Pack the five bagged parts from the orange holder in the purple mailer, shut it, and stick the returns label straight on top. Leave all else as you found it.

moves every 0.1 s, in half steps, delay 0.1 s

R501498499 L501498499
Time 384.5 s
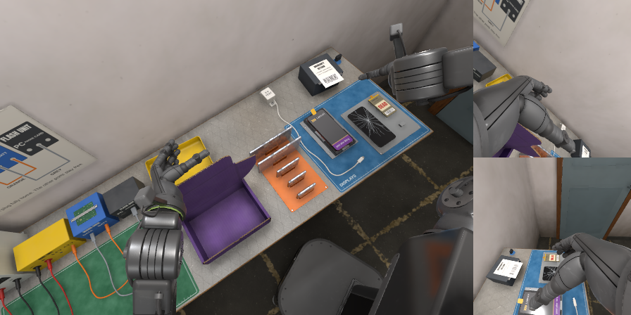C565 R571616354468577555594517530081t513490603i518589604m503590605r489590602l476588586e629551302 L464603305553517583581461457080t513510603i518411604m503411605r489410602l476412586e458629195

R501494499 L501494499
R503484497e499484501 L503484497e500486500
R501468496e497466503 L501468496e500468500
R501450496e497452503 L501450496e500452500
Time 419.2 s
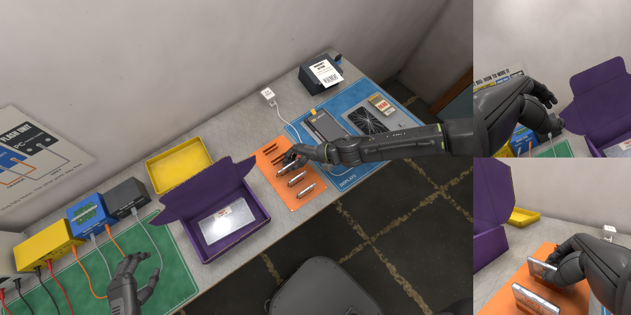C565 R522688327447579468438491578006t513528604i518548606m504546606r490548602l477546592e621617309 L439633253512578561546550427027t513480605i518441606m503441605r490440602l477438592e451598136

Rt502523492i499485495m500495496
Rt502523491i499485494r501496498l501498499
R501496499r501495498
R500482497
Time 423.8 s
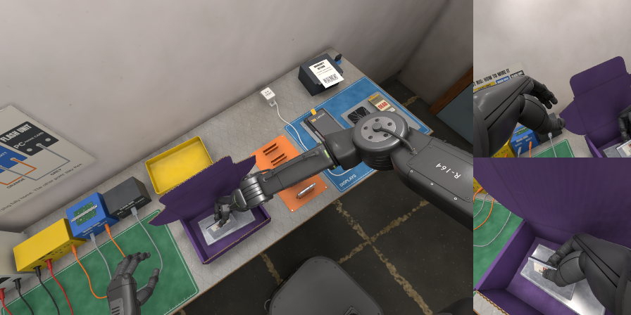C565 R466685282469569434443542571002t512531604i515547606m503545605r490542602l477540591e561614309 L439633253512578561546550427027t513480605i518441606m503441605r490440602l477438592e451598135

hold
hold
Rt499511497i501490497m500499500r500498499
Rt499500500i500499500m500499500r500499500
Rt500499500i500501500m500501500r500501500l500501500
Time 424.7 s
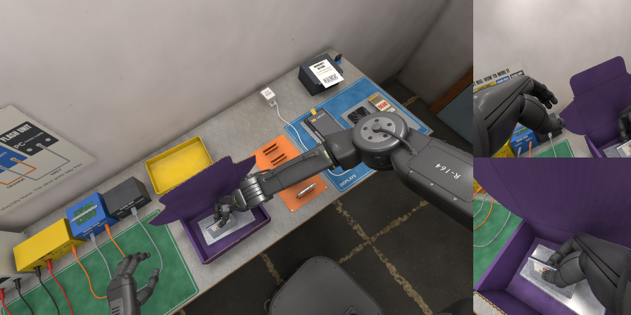C565 R466685283469569434443542571008t512528604i515550606m503548605r489545603l477543591e561614309 L439633253512578561546550427027t513480605i518441606m503441605r490440602l477438592e451598135

Rt500491500i502510499m500511500r500514500l499516501
Rm500509500
Ri502503500l501507500
Rl500504499
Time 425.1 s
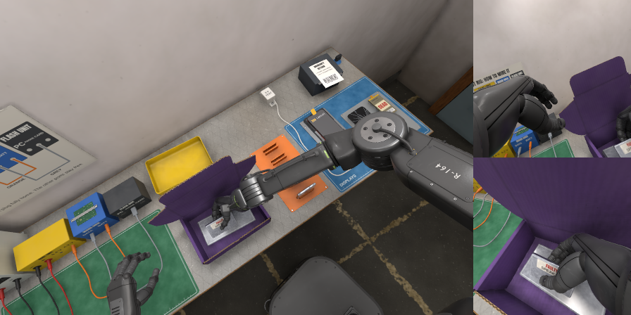C565 R466685283469569434443542571026t512520604i516559605m503559605r489558603l476558592e561614309 L439633253512578561546550427027t513480605i518441606m503441605r490440602l477438592e451598135

Ri501500500
R501494501503500503500l500501500
R500486506510500507500
R500474508518500513500
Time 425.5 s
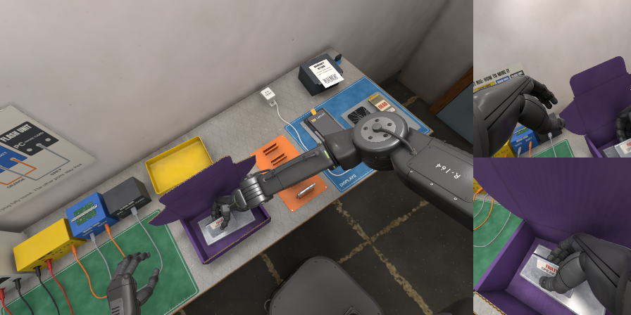C565 R466685283468569435442540571028t512519604i517559605m503559605r489559603l477561592e561614309 L439633253512578561546550427027t513480605i518441606m503441605r490440602l477438592e451598135

R500460511528500517500
R511444509534500520500
R528424506536500523500e553496523
R556422509532500522500e573492529
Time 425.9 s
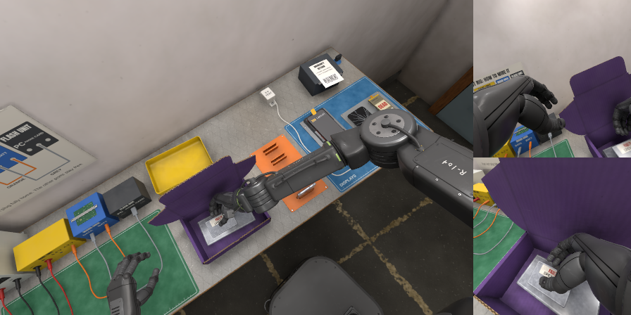C565 R466677285461576448439522576028t512519604i518559605m503559605r489559603l477561592e565615310 L439633253512578561546550427027t513480605i518441606m503441605r490440602l477438592e451598135

R585438524525500520500e596490532
R606464537517500514500e613490530
R617486548511500509500e621488524
R620500554507500504500e623486514
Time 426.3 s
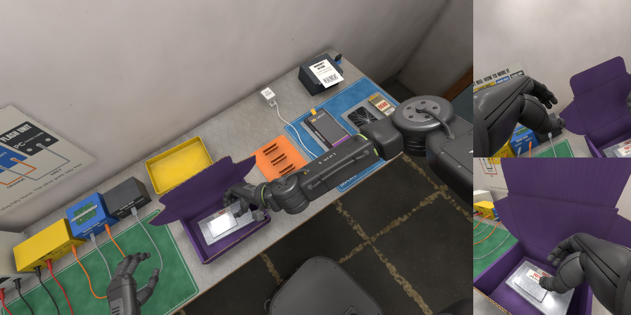C565 R480668290452578460438503579028t512519604i518559605m503559605r489559603l477561592e581613316 L439633253512578561546550427027t513480605i518441606m503441605r490440602l477438592e451598136

R621508555506500503500e623482506
R620510557506500503500e622476499
R620514557506498503500e617472492
R614518559506498503500e609474483
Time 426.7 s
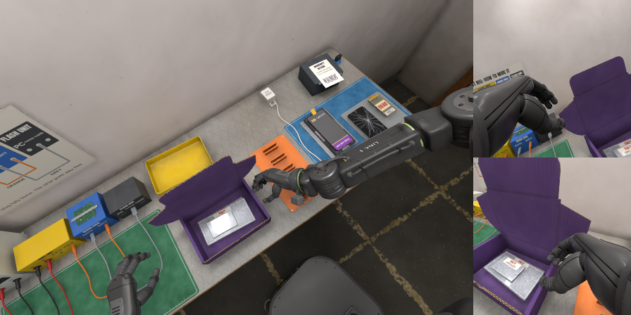C565 R501669300450579464438498579028t512519604i518559605m503559605r489559603l477561592e603610317 L439633253512578561546550427027t513480605i518441606m503441605r490440602l477438592e451598136

R611526562504500504500e601476477
R605534565506500506500
R598544566507500504500
R577558553
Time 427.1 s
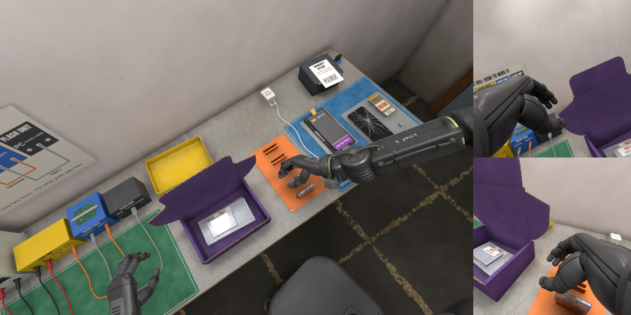C565 R521674312448578466438493578028t512519604i518559605m503559605r489559603l477561592e622606313 L439633253512578561546550427027t513480605i518441606m503441605r490440602l477438592e451598136

R546572533
R521574513
R506562503
R501540499
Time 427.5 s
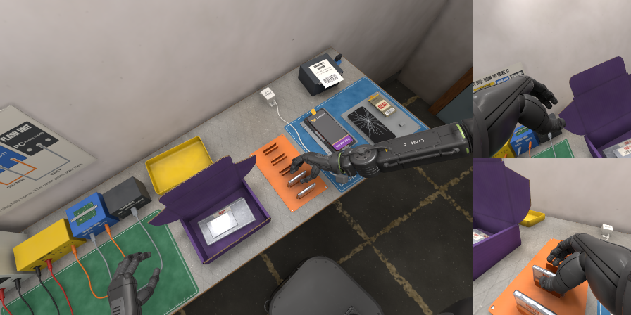C565 R528686317448579467438492578028t512519604i518559605m503559605r489559603l477561592e628611309 L439633253512578561546550427027t513480605i518441606m503441605r490440602l477438592e451598136

R500520497
hold
R501500499501500501500
hold
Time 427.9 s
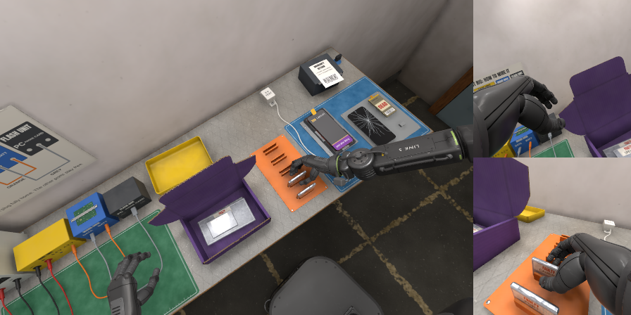C565 R528690317448579467438492578028t512519604i518559605m503559605r489559603l477561592e627616307 L439633253512578561546550427027t513480605i518441606m503441605r490440602l477438592e451598136

hold
hold
Rt500505500i500496500m500496500r500494500l500495500
R500498497
Ri500496500m500496500r500494499l500495500
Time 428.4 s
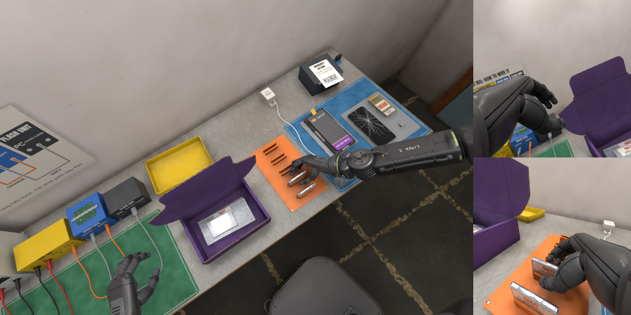C565 R528690317447579467438491578024t512521604i518557605m503557605r489556603l477559592e627616307 L439633253512578561546550427027t513480605i518441606m503441605r490440602l477438592e451598136

Rt500504500i500495500m500496500r500494499l500494500
Rm500496500r500494500l500494500
Rt500503500i500495500m500496500l500494500
Rt500504500i500495500m500496500r500495500l500494500
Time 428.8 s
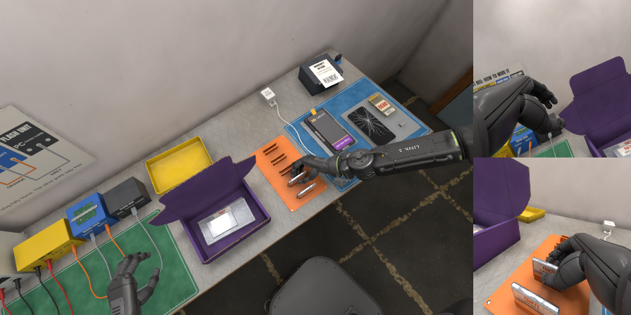C565 R528690317447579467438491578015t512525604i518553605m503553605r489550602l477552592e627616307 L439633253512578561546550427027t513480605i518441606m503441605r490440602l477438592e451598136

Rt500504500i500495500m500496500r500494500l500494500
Rt500504500i500495500m500495500r500497500l500495500
Rt500504500i500495500m500495500r500500499
Rt500499500i500500499m500495500
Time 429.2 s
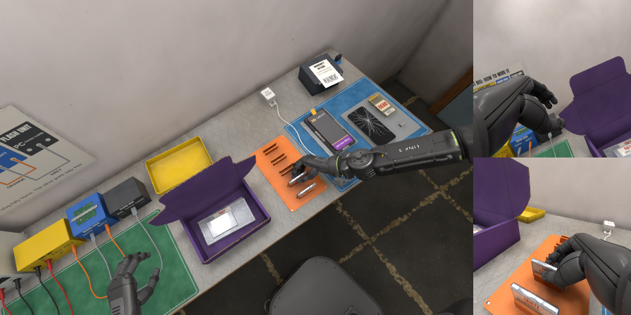C565 R528689317447579468438491578007t512529605i518548606m503548605r489546603l477545592e627616307 L439633253512578561546550427027t513480605i518441606m503441605r490440602l477438592e451598136

Rt500502499i500497499m500499500r501498499l500498500
Rt501511497i500493498m500498499
Rt502519493i499488496m500496497r501498499
Rt502523490i499486494m501494496r500496498
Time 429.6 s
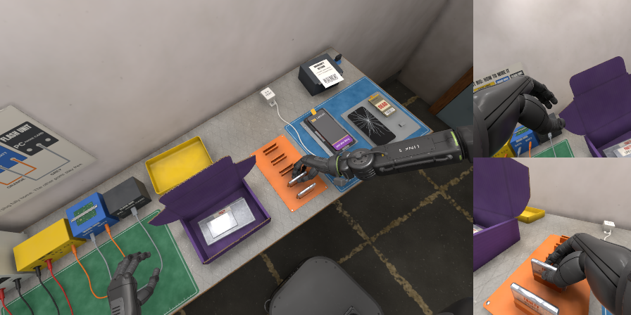C565 R528689317447579468438491578005t513529604i518547606m503546606r490546603l477543592e627616307 L439633253512578561546550427027t513480605i518441606m503441605r490440602l477438592e451598136

Rl500499499
R501490499t502522491i499486494l501497499
R501476499l501498499
R504454499
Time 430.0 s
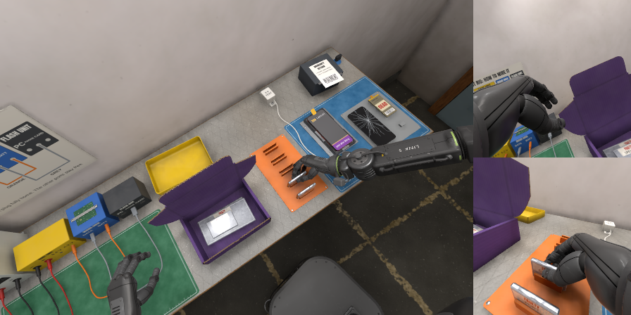C565 R528689317447579467438491578003t513531604i520546606m504546605r489546602l477542592e627616307 L439633253512578561546550427027t513480605i518441606m503441605r490440602l477438592e451598136

R504434499
R496416496499500499500
R486402491497500497500
R463414480493500496500e477440531
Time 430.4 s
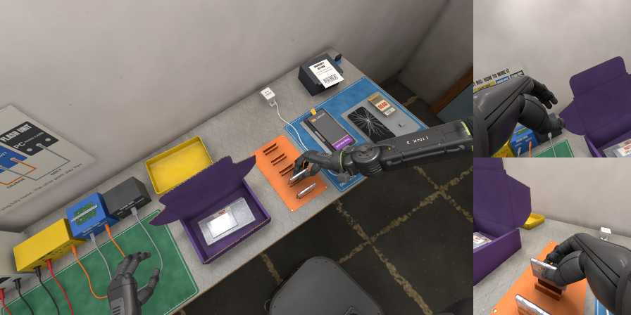C565 R528679317447579468438491578003t514530604i521546606m504545604r489544601l478542592e629608310 L439633253512578561546550427027t513480605i518441606m503441605r490440602l477438592e451598136

R434446461486498491500i496485494m500495498r501499500
R407478448480498488500
R396496442479498487500
R392502441479500487500
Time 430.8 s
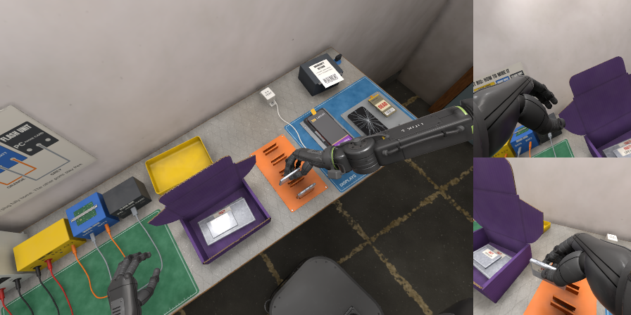C565 R518668312451578462438499578003t514530605i522545606m504545605r490544602l478542592e621601316 L440633253512578561546550427027t513480605i518441606m503441605r490440602l477438592e451598136

R392502441479500487500e372506524
R393502439480500486500e368498517
R395502441480500486500
R393502442480500486500
